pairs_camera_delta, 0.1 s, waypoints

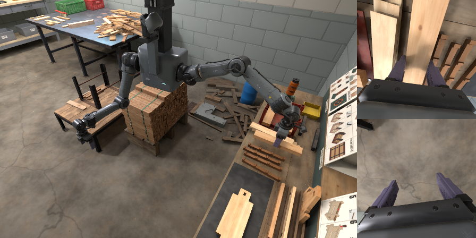R -688 196 1481, -2 75 66, 89 31 -33, 94. L 569 130 1122, -2 75 67, -54 55 -63, 49. Base. Camera 1746, 2 -75 -66

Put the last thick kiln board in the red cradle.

R: position x=+1 y=+0 z=+0 | L: position x=+9 y=-47 z=-23 rotation rx=-0.1 ry=+4.1 rz=+3.6 grip=-10 | base forward=+1 left=+0 turn_left=+0.0
